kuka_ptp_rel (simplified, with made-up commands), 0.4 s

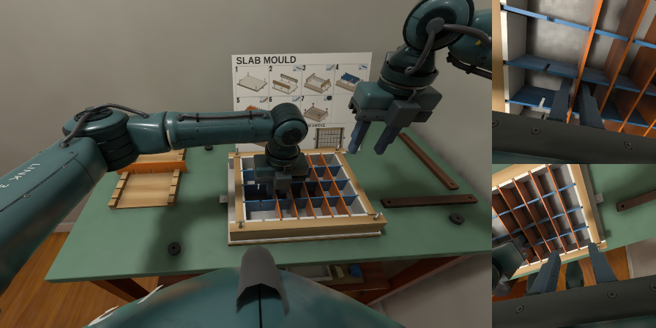R joints 99 51 -84 108 -80 101 -122, 428 -218 210, 0 0 -100, 0 -100 0, 41. L joints 80 6 -89 87 80 -89 -92, 420 -54 52, 0 0 -100, 12 -99 0, 15. Torso joints 408. Base. Head 3 46. Camera 110 4 478, 70 3 -72, 5 -100 0

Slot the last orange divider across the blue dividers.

R: PTP_REL {A1 0.00, A2 0.02, A3 0.00, A4 0.06, A5 -0.01, A6 -0.02, A7 0.03}
L: PTP_REL {A1 1.49, A2 0.43, A3 1.47, A4 0.92, A5 1.41, A6 -1.74, A7 0.74}
L: GRIP(16.8)
